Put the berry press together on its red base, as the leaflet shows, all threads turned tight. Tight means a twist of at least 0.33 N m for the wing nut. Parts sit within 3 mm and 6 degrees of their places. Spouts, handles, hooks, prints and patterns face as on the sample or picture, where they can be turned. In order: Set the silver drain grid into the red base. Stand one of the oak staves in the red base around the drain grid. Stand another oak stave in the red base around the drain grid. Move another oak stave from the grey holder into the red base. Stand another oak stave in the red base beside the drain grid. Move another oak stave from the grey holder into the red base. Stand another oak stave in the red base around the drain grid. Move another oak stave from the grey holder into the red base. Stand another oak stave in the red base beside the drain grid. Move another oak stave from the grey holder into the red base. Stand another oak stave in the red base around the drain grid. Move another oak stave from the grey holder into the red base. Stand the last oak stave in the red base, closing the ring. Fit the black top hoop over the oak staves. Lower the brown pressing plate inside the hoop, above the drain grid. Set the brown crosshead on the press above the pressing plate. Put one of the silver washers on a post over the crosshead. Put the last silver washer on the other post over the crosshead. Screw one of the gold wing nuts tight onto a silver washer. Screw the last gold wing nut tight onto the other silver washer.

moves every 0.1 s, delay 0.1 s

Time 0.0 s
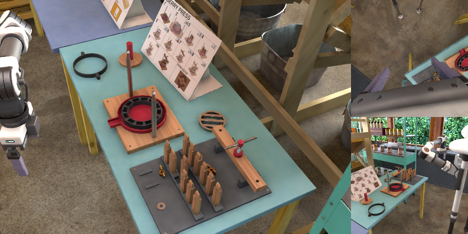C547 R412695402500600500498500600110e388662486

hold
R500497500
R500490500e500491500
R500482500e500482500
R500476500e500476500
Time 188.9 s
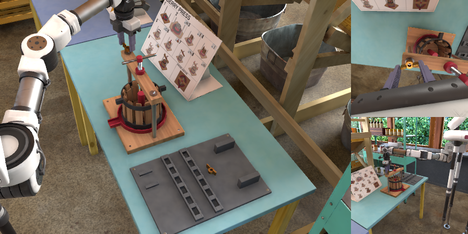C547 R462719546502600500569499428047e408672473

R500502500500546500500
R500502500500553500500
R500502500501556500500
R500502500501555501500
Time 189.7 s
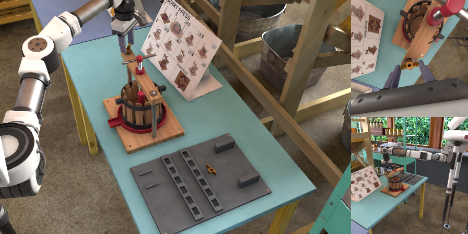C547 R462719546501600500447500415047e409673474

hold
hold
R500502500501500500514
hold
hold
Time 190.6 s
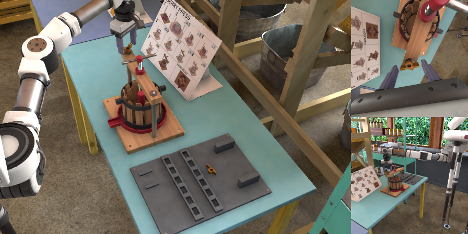C547 R462720546501600500443501418061e408674474

R493499503
R487499505
R486499498
R491499489
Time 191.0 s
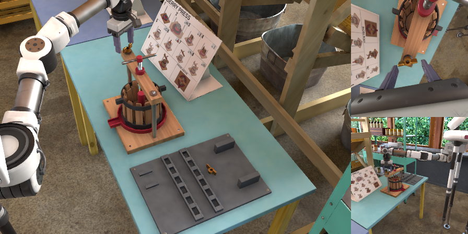C547 R458720547501600500443501418061e405673473

R506499485500499500500
R519500485499498500500
R522501480499498500500
R513501475500498500500
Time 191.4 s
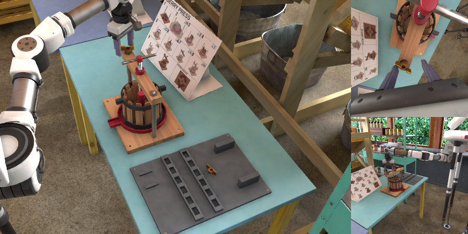C547 R463720540501600500445501416061e402673473

R497500476500497500500
R484499482
R476500494499497499500
R473500505499497500500
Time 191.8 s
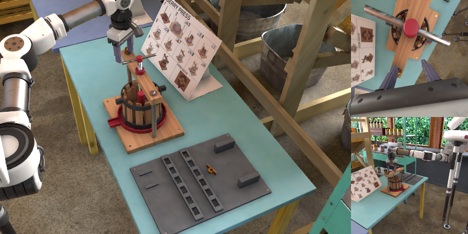C547 R458720533501600500448501414061e392671471

R477501516499497500500
R485501523500497500500
R499501524500497500500
R513500520
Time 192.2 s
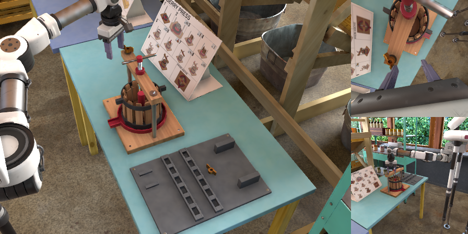C547 R453720541502600499452500412061e394673472

R524500510501498500500
R529500500501497500500
R526500488501497500500
R521500479500498500500
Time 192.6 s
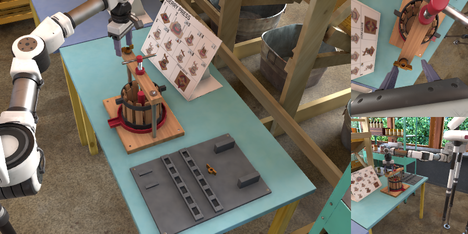C547 R462720541501600500455501411061e403673473

R507500475500498500500
R493500477500497500500
R480500486
R474500496499498500500
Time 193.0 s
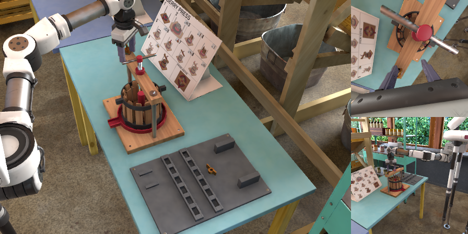C547 R461720533501600501458501409061e394671472

R473501508499497500500
R478501517500497500500
R489501523500497500500
R503500523500497500500
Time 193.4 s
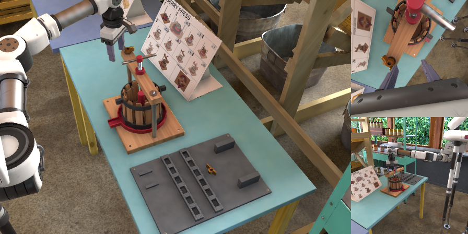C547 R453720539502600500461501408061e392672471

R517500517500497500500
R526500509
R530501497501498500500
R527501486501497500500
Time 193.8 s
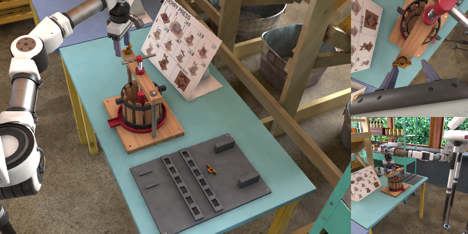C547 R461720542501600500465500406061e403673473

R517500478500497500500
R503500475500498500500
R489500480500498500500
R478500487500498500500
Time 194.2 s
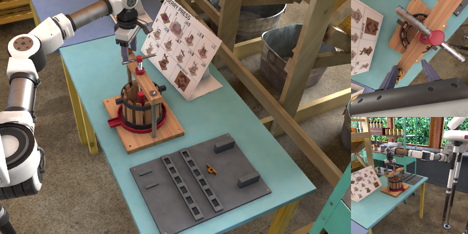C547 R464720533501600500468501405061e397672472

R472500499499497500500
R473500510499497500500
R481500519500497500500
R493501523500497500500
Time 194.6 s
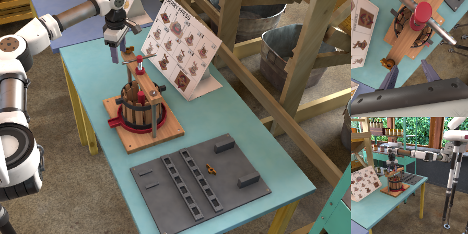C547 R454720536501600500472500404061e391672471

R509501521500497500500
R519501516
R520500509
R515500506501499500500
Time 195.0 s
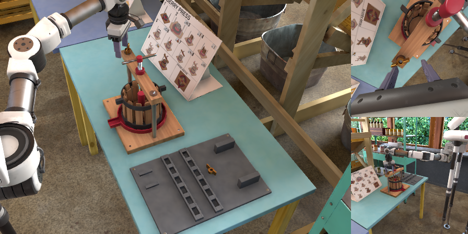C547 R459721543501600500474500403061e402673473

R510500508
R506500510
R502500507
hold
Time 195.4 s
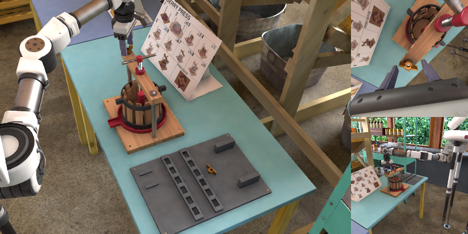C547 R463721546501600500475501403061e408673474

hold
R500500500500500500470
hold
hold
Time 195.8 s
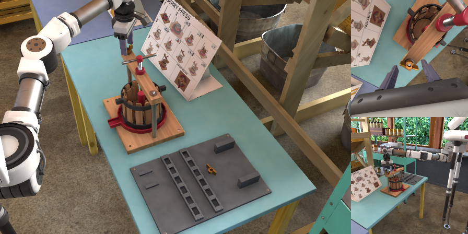C547 R462721546501600500475501403061e408673474

hold
hold
hold
hold
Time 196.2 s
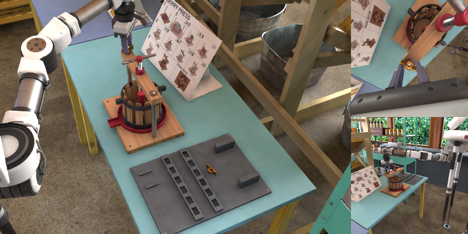C547 R462721546501600500475501403031e408673474

hold
R500500500500517500500
R500500500500535500500
R500500500500548500500
R500500500500554500500
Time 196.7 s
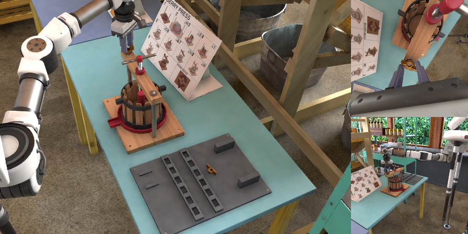C547 R462721546502600500439501421031e408674474

R500500500500557500500
R500500500500558500500
R500500500500558500500
R500500500500557500500
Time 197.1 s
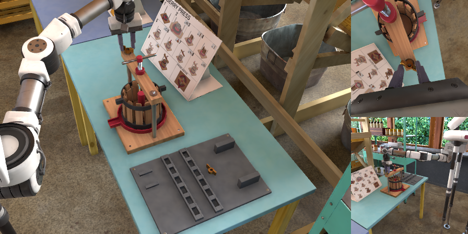C547 R462721546501600500400501491031e409675474

R500500500501552500500
R500500500501544500500
R500500500500527500500
hold
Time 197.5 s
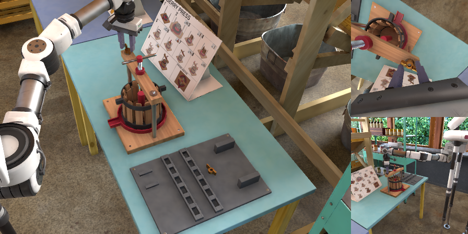C547 R462721546501600500413501549031e409675474

hold
hold
R500500500500500500528
hold
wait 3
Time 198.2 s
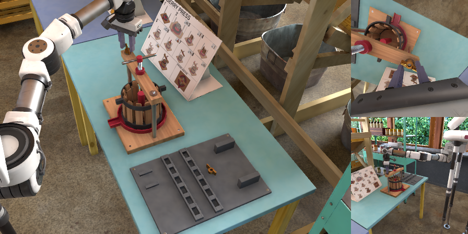C547 R462721546501600500414501550034e409675474

hold
hold
hold
R500500500500491500500
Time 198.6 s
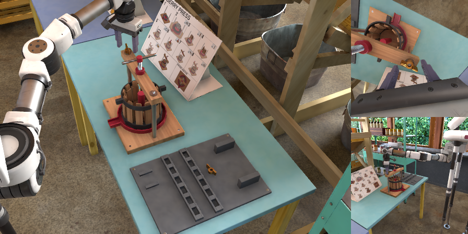C547 R462721546501600500414501550059e409675474

R500500500500476500500
R500500500500461500500
R500500500500451500500
R500500500500447500500
